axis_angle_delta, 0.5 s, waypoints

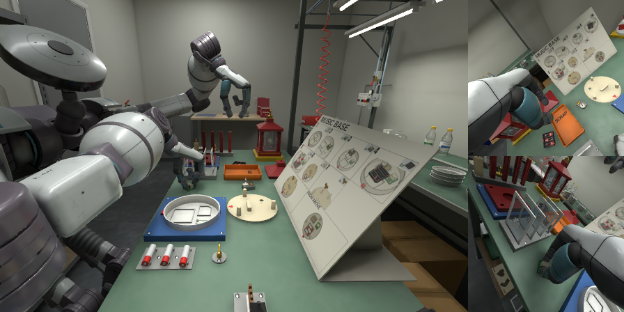R 522 76 16, 0 0 -100, 74 68 0, 2, tips 21 41 153, 24 72 155, 8 54 90. L 662 206 256, 0 0 -100, -100 0 0, 9, tips 21 -37 153, 24 -79 155, 8 -54 93. Camera 792 -577 346, -16 94 -31, 98 17 1

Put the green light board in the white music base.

right position: 2.2 -3.9 4.8; rotation: -0.01 -0.11 -0.99 7.9; gripper: 0.1; thumb: 0.2 1.4 -0.4; index: 0.2 -1.2 -0.4; middle: 0.0 0.0 -0.6
left position: 0.0 0.0 0.0; rotation: 0.01 0.04 1.00 0.2; gripper: 0.9; thumb: 0.0 0.0 0.0; index: -0.1 -0.1 0.0; middle: 0.0 0.0 -0.1
